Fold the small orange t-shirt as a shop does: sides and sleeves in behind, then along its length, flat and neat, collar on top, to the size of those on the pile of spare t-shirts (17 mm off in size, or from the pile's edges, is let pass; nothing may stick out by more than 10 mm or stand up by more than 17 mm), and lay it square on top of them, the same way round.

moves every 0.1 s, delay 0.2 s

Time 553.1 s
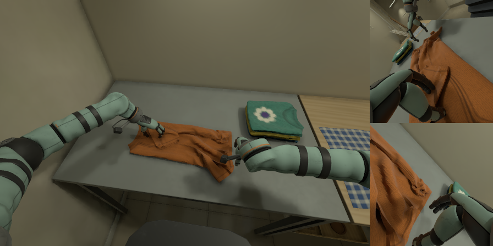C551 R547639324500600500521500598063t513502605i518577605m503577605e611577276 L465647350500600500400500500039t512487604i518435605m503435605e401588295 E508546

Rt500505500i500496500m500498500
Rt500499500i500501500m500501500
hold
Rm500501500
R500499499500499500500i499500500 L499501499
R500498498500497500500t500504500i500496500m500498500 L499497499i501500500
R499497498501496500500t500500499i500498500 L499493499t500499500i500501500m500501500
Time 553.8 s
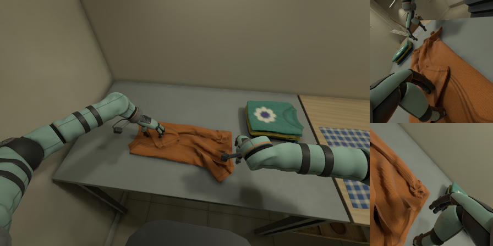C551 R547638324500600500520500598061t513503605i518576605m503576605e611577276 L465647350500600500400500500039t512487604i518435605m503435605e401588295 E508546

R499496497501493500500t500505500i500497500m500498500 L500486499
R499496495500490500500t501516499i500489500m500493499 L501480499501499500500
R499496494500487500500t500501500i500499500m500499500 L502479499t501493499i500504499m500503499
R499496494500485501500t500511499i500493499m500495499e509488496 L504482498500500500500t500499500i500501500m500501500
R500496495500485501500t500497500i500501500m500497500 L509485497t500496500i500503500m500502500
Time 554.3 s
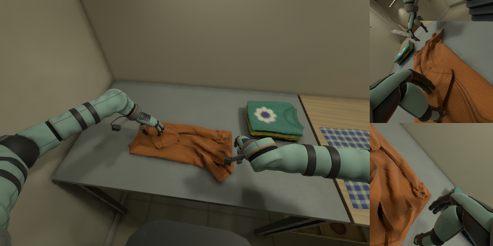C552 R547637323500600500507500600045t513512605i518568606m504572605e615574274 L465641350500600501400500499038t512486604i518435605m503435605e399584295 E508546

R499495495500485500500t500501500i500497500m500497500 L514487496500501500500t500502500i500499500m500500501
R499496494500485500500t500499500m500500501 L520488495t500501500m500499500
R499497494500485500500t500507499i500495499m500499500 L524490494500501500500i500499500m500500499
R499497494500485500500t500501500i500498500m500498500 L527491493m500500499
R499497495500485500500t500504500i500495500m500495500 L530492493500501500500i500499500
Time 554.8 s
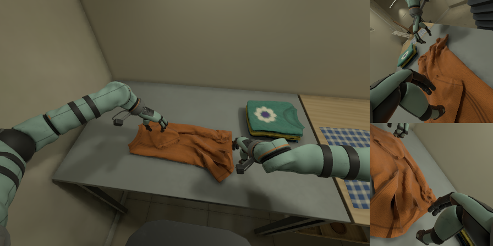C552 R547635320500600501478499598042t513513604i518566605m504569605e619568271 L472633348499600501400499500035t513484604i518437605m503436606e401582298 E508546

R498498495500485501500m500495500 L532492493t500496500i500502500m500501500
R498499494500485501500t500504500i500495500m500495500 L532494492500501500500t500500501i500501500
R498499494500485500500m500495500 L531495492t500495500i500503500
R497499495500485500500t500503500i500496500m500495500 L530496493500501499500t500501500i500500501
R496499495500484500500t500503500m500495500 L528498493t500501500
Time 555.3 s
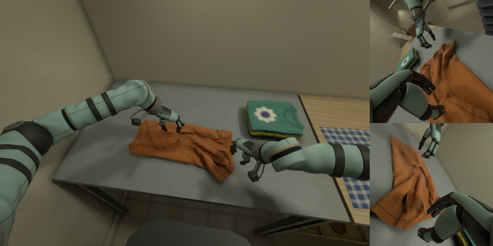C552 R545635317500600501451499587031t513518604i518560605m504563605e621563269 L489630345499600500400499502032t513483604i518438605m503438605e410582303 E508546

R494500494499484500500t500506499i500495499m500498499 L527499493
R493500494499484500500t501518495i500488497m500494498e495487509 L528499493i500500499
R493501495500485500500t500503500i500497500m500496500e494487510 L529499493
R493501495500485500500t500500501 L530501493500501500500
R494501495500484500500t499496502i500502501m500497501 L531502493
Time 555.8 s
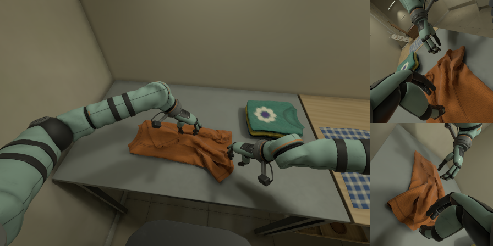C552 R543636315500600500427499569012t513529602i518551604m504556604e620558272 L505630342500600500400500503033t513483604i518438605m503438605e421584307 E508546

R495502496500484500500m500501500 L531502492
R494502497500484500500t501510497i500492498m500497499 L529503492
R495502497500486500500t500502500i500498500m500496500 L527503494
R497503498500488500500t501510497i500495498m500496499 L524504494i500501501
R498505498500491499500t499496502i500502502m500500501 L520504494t500496499i500501500
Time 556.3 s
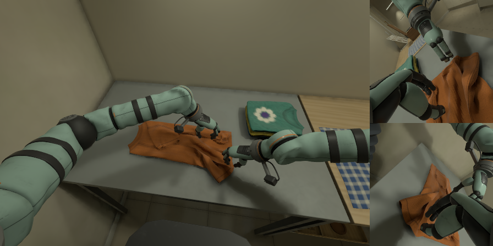C552 R540637313499600501410499544008t513530603i518549604m504553604e614550280 L522633338499600500400499503033t513483604i518438605m503438605e435585310 E508546

R498508498500495499500t500499500i500501500m500501500 L517505495t500499500i500501500
R498510498500497500500t500507498i500495499m500497499 L512507497
R498512498500497500500t500500501i500499500m500499500 L507509497501501500500t500501500
R498511498t501509497i500494498m500497499 L504511497t500501500
R498508498500499500500t499494502i500504501m500500501 L501513498
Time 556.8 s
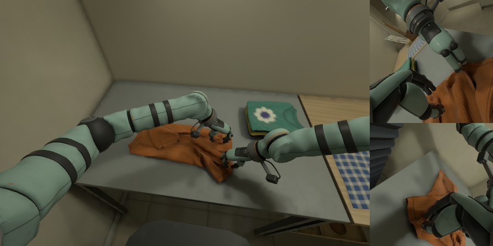C552 R539642313499600501405499532001t513534602i518546604m504550604e608548285 L532637336499600500400499504031t513482604i518439605m503438605e443588309 E508546

R498505499500499500500m500500501 L500511498
R499503499 L499507499
R499501498i500502501 L499503499
hold
hold
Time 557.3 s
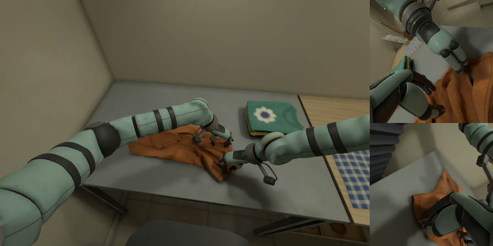C552 R539647313499600501405499530007t512530604i518549605m504550605e607549286 L533643336499600500400499504032t513483604i518439605m503438605e445590307 E508546

hold
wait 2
R498499498
hold
R498499498
hold
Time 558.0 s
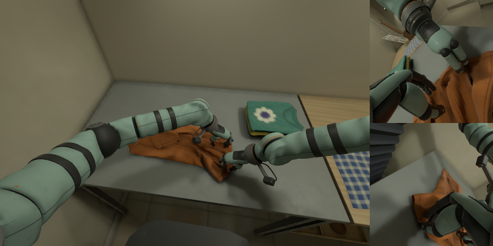C552 R539647313499600501405499530008t512529604i518550605m504550605e607550286 L533643336499600500400499504032t513483604i518439605m503438605e445590307 E508546

hold
R499499498500499500500
R499500498
R498501498
R498501498
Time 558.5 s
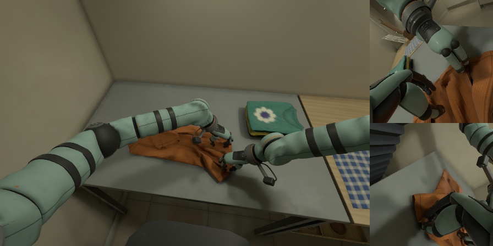C552 R539647313499600501404499530008t512529604i518550605m504550605e606549287 L533643336499600500400499504032t513483604i518439605m503438605e445590307 E508546

R499501499
hold
R499501498
hold
R500502499m500501500
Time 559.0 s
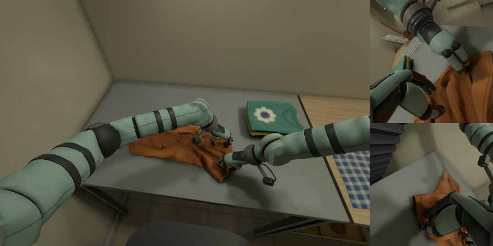C551 R539648313499600501404499530007t512529604i518549605m504549605e606550287 L533643336499600500400499504032t513483604i518439605m503438605e445590307 E508546

Rt501499500
R500501498
Ri500502500
Ri500502501
hold
hold
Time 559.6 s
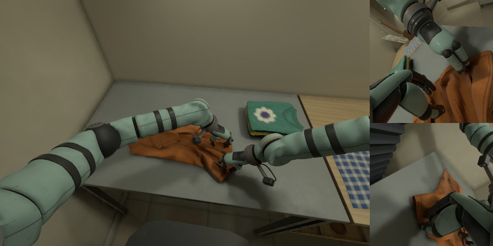C551 R539648313499600501404499530008t513529604i518549605m504550605e606550287 L533643336499600500400499504032t513483604i518439605m503438605e445590307 E508546

R499501499 L499500499
L499502499
L499504499499500499500
Rm499501501 L499505499
Ri500503501 L499505499
R500500499 L499504499
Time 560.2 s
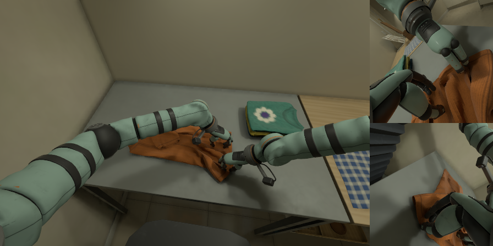C551 R538648313499600501404499530008t513528604i518549605m504550605e606550287 L532645336500600500400500504032t513483604i518439605m503438605e445592307 E508546

L499503499
R499501499 L499502499
Rm501500500
hold
R499502499
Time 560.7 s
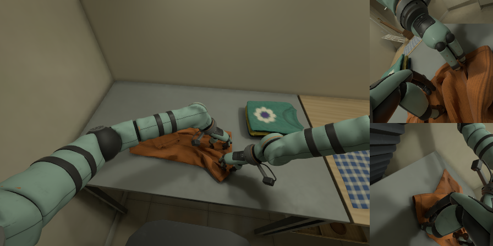C551 R539647313499600501404499530009t513528604i518549605m503550606e606550287 L532647336500600499400500504032t513483604i518439605m503438605e445593306 E508546

hold
Ri501504501
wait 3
L499499499
L499500500
L500499501
Ri500505501 L500499502
L500499504
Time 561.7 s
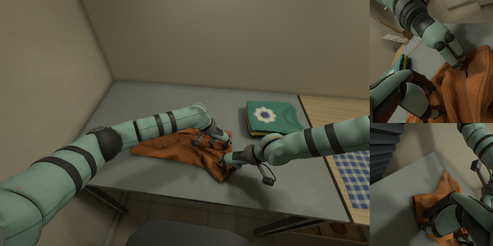C551 R538648313499600501404499530008t513528604i518549605m504550605e606550287 L532648336500600499400500504032t513483604i518439605m503438605e446593306 E508546

L500500506
L500500507
Rm500500499 L500500507
L500500507
L500500508i500499501m500501501
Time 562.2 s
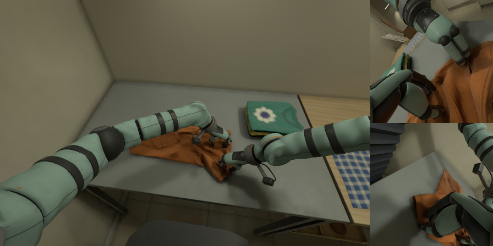C551 R538648313499600501404499530009t513528604i518549605m504550605e606550287 L533648339500600499400500504031t513483604i518439605m503438605e448592306 E508546

Rm499500500 L500500509501500500500
R500502499t500503499i500501500 L500500508
Rt500508498i500496499m500499500 L500500508
Rt501513496i500493498m501497499 L500500508i499499500
Rt501513495i500492497 L500500509
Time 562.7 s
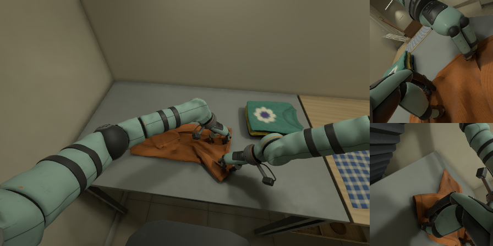C551 R539648313499600501404499530008t513529604i518549605m503550605e606550288 L533648344500600500400500505031t513483604i518439606m504439606e452591307 E508546

R500502498t501508497m500497499 L501500508i499499500
Rt500502499i500498499m500499500 L501500508m500499500
Rt500499500i500499500 L500500508t499501501
Rt500498501i500500501 L500499508
Rt500498501m500500501 L500499508
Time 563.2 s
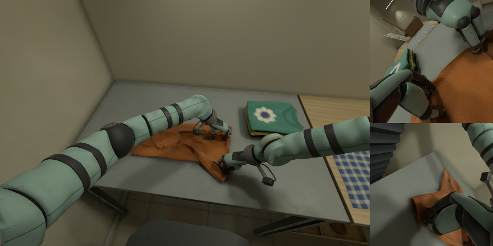C551 R539648313499600501404499530000t513538601i518545603m503548604e606550287 L534648348500600500400500505031t513483604i518439606m504439605e456589307 E508546

Rt500497501i500501500 L500500507
Rt500497501i500502500 L500500506
Rt500497502i500502501 L500499505
Rt500496502i500502501m500501500 L500499505t498501500
Lt497501499
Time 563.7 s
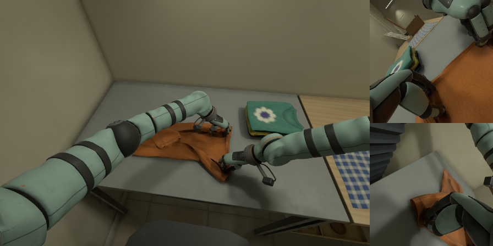C551 R539648313499600501404499530000t513536602i518546604m503548605e606550287 L535648352500600500400500505032t514483605i517439606m504438605e461587307 E508546

L500499501
Ri500502501
L499499500i500499499
Rt500495502 Lm499500499
R499501498
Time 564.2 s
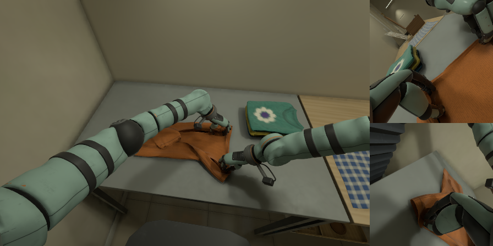C551 R539648313499600501404499530000t513536603i518546604m503549604e606550287 L535648354500600500400500505032t513483604i517438605m504438605e462586307 E508546

Li501499500
Lt499500500i501498500
Lt500494499i500502500m501501500
Lt501489498i499506500m501503500
Lt501485497i499509499m501505500
Lt501489498
Lt500496500m500503500
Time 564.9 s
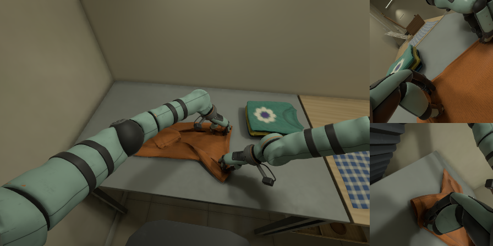C551 R538648313499600501404499530000t512535603i518546604m503549605e606550287 L535648354500600500400500504023t513476603i517441605m504440604e462586307 E508546

Lt499501501i500501500m500502500
Lt499504501i500499501
Lt499503501
Lt499503501
hold
Lt500502501
Lt500502501
Li501499501
L499499499
L499499500
L499499501500500501500m500501501
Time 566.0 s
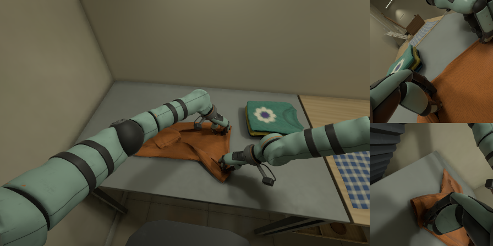C551 R538648313499600501404499530000t512535603i518546604m503549605e606550287 L535648354500600500400500504016t513473604i518445605m504444604e462586307 E508546

L500498503500499502500
L500498505500498502500
L500499506501498502500i500501500m500501500
L500499506501498503500t499500500
L500498506500497502500
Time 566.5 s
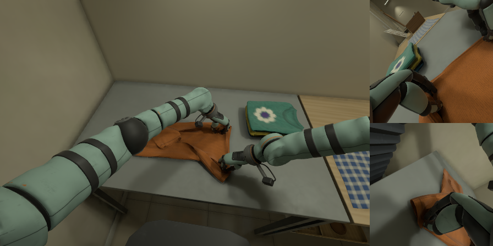C551 R538648313499600501404499530000t512535603i518546604m503549605e606550287 L535647356497600500400497502016t514474604i518445606m504445605e467584307 E508546

L501499506500497501500m500501500
L501499506500497501500
L500499504501497501500
hold
L498499499
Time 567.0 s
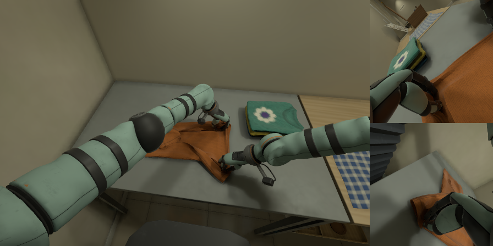C551 R538648313499600501404499530000t512535604i518546604m503549605e606550287 L536648360495600500400495497015t513474604i518447605m504447605e478577305 E508546

hold
hold
L499499499500499499500e496503502
L499498499500498498500e485509505
L499498498500497497500t500504500i499496500m500496500e478513506
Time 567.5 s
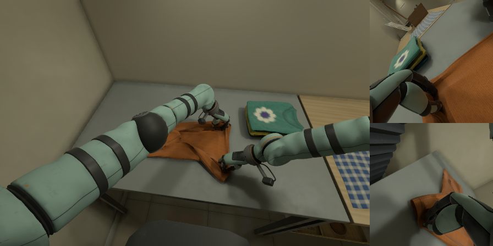C551 R538648313499600501404499530000t512535604i518546605m503549605e606550287 L536647360495600500400495496015t513474604i518446605m504447605e478577305 E508546

L500497497500496496500t500503500i500497500m500497500
L501497496500496495500t500506500i500495500m500495500
L504498495501495494500t500503500i500498500m499497500
L507498496501494494500m499497500
R500501498 L509497496501494494500i500501500m499500500
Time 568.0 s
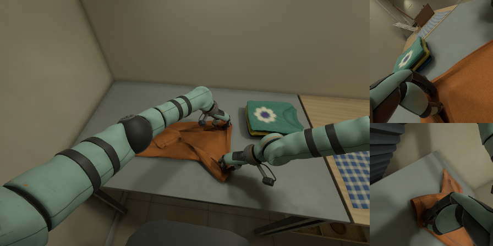C552 R538647313499600501404499529000t512534604i518546604m503549605e606550287 L538647359503600501401503489024t513479604i518442605m504443605e466584307 E508546

L512497495501495494500m500501500
L514497495501495494500
L515497494501494494500
L515496493501494495500t500499500
L512494494501494497500
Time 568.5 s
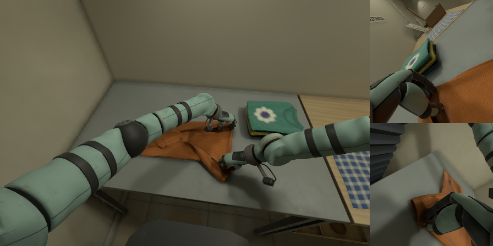C552 R539647313499600501404499530000t512534604i518546605m503549605e606550287 L545646357513599503403514478023t513479604i518443605m503443605e465587305 E508546

L508492495500495498500t500500501i500499500m500499500
R499502499 L503490495t500501500
L499489495
L498487494
L497485494i500499500m500499500
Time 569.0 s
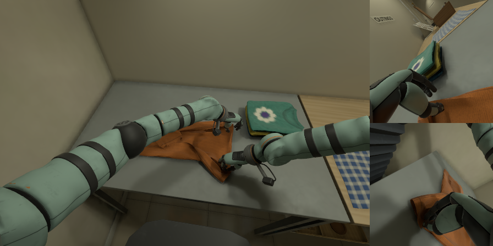C551 R538648313499600501404499530000t512534604i518546605m503549605e606550287 L549643355516599505406517472024t513479605i518442605m503442605e463587306 E508546

L497483494
L497483495
L497484495
R500501498 L497486495
L497489496
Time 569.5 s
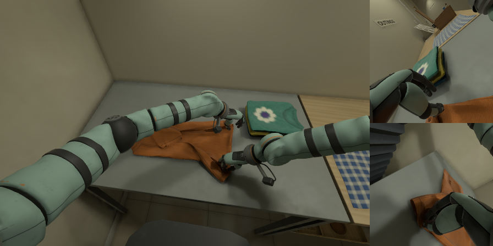C552 R538648313499600501404499530001t512534604i518546604m503549605e606550287 L548635353516599505406517472025t513480604i518441605m503441605e457585309 E508546

L498492497
hold
hold
hold
R499499498500501499500m500500501 L498498499
R499496498500503499500t500496501i500503501m500501501 L497497500
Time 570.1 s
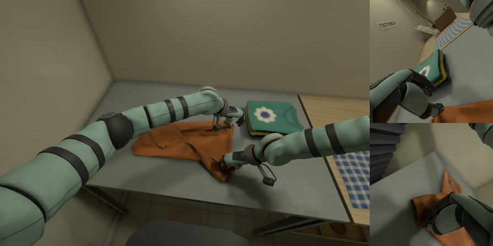C552 R539647313499600501404499530001t512534604i518546605m503549605e606550287 L548632352516599504405517472025t513480604i518441605m503441605e455584310 E508546

R499492498499504500500t500495501i500504501m500502501 L495496501500501500500
R499488498500505500500t500496500m500502500 L493495502
R499486498500506500500t500496500i500503500m500503500 L491495503500502501500
R499487497500507500500i500501500m500501500 L490495503
R498490497500510499500t500497500i500502500m500502500 L490495503500502501500
